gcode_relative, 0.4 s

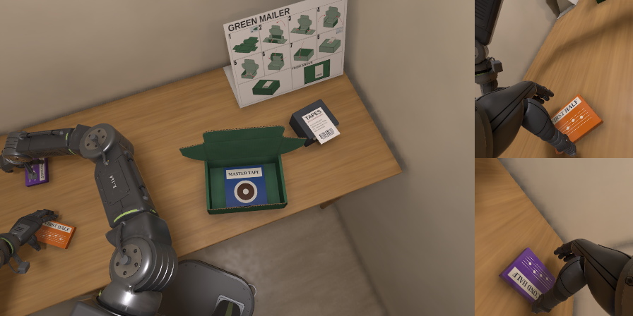R 666 -318 858, 14 -20 -97, 82 57 0, 81, tips 13 -10 103, 18 89 104, 3 89 105, -10 90 102, -23 88 86. L 485 -161 864, 4 3 -100, -9 100 2, 81, tips 13 11 103, 18 -89 104, 3 -90 105, -11 -90 102, -23 -87 86. Base. Camera -89 -271 1788, 12 -31 -94, -94 -35 0

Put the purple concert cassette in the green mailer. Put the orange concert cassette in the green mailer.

T1 G91 G1 X-0.1 Y0.1 Z0.1
T2 G91 G1 X0.0 Y-0.2 Z-0.3 A0.0 B0.2 C0.1 S80.6
